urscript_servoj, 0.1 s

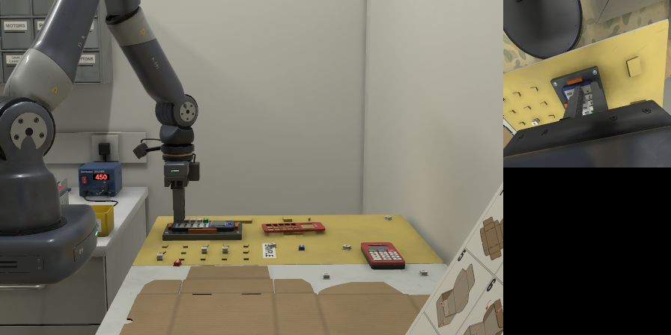R joints -42 37 110 0 32 42, 321 238 38, 0 0 -100, 0 100 0, 18. Torso joints 517. Base. Camera 467 -1240 393, 1 99 -17, 100 -1 -1
servoj([-0.7364, 0.6469, 1.9248, 0.0073, 0.5658, 0.7351])
rq_move(214)
set_torso([0.517])
set_base([0.000, 0.000, 0.0000])

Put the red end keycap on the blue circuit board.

servoj([-0.7374, 0.6365, 1.9263, 0.0072, 0.5747, 0.7363])
rq_move(189)
